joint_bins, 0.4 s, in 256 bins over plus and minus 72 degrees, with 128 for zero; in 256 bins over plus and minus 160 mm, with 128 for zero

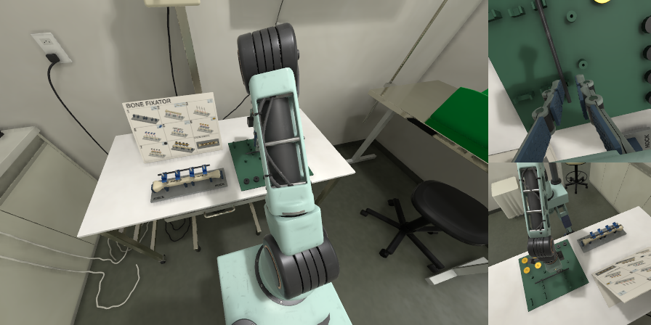R joints -2 40 -18 91 15 53 69, 559 -102 847, -2 0 -100, -100 1 2, 22. Torso joints 289. Base. Camera -5 115 1421, 62 -16 -76, -26 -97 0

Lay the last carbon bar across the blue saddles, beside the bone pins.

137 135 128 119 129 130 120 40 128 128 128 128
